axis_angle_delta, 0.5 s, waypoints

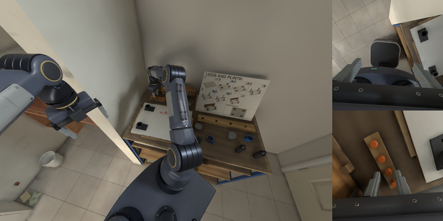R 559 -490 64, 0 0 -100, -17 99 0, 30. L 377 -15 366, 0 0 -100, 0 -100 0, 110. Base. Head -46 52. Camera 25 -56 726, 42 -44 -79, -73 -69 0

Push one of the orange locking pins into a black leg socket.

right position: -0.1 0.1 -1.6; gripper: 3.0
left position: 0.0 0.0 0.0; rotation: -0.71 -0.70 -0.01 0.1
base: 0.0 0.0 0.0
head: 0.1 0.0
